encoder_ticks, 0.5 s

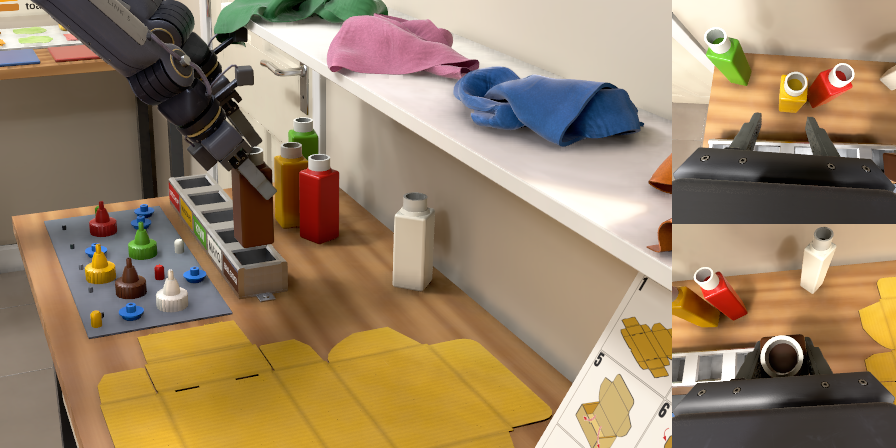R joints -30 38 -26 102 -50 11 53, 599 -145 163, 62 0 -79, 0 -100 0, 49. L joints -24 47 -14 83 -35 26 37, 655 88 167, 55 -2 -83, -4 -100 0, 60. Torso joints 572. Base. Camera 160 -1517 678, 35 86 -37, 93 -38 0
1704,2483,1749,3213,1484,2172,2654,49,1773,2578,1892,2993,1650,2346,2470,60,572,0,0,2048

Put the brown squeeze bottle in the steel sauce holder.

1697,2483,1738,3216,1483,2171,2661,46,1750,2625,1861,2952,1633,2301,2505,60,572,0,0,2048
